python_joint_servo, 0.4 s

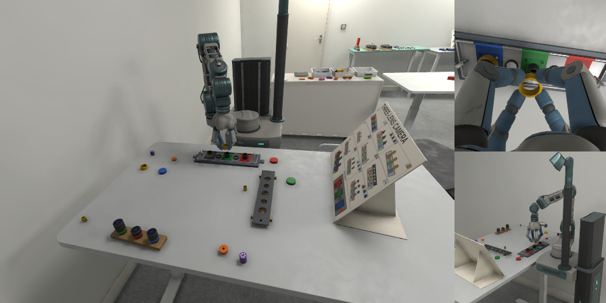R joints 76 -102 -8 133 1 55 -27, 330 -54 81, 1 -1 -100, 61 80 -1, 27, tips 0 -23 156, 23 0 156, 0 23 157, -23 0 156. Torso joints 580. Base. Camera 1165 189 568, -82 -23 -52, -23 97 -7
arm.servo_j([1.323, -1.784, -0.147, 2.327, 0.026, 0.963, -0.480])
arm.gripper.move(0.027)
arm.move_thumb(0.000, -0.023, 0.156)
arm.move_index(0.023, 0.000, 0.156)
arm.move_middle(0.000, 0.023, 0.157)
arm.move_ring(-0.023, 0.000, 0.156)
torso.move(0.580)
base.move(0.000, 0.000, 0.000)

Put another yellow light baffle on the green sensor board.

arm.servo_j([1.406, -1.863, -0.051, 2.308, 0.011, 0.885, -0.478])
arm.gripper.move(0.012)
arm.move_thumb(0.000, -0.009, 0.150)
arm.move_index(0.003, 0.000, 0.147)
arm.move_middle(0.000, 0.003, 0.146)
arm.move_ring(-0.004, 0.000, 0.147)
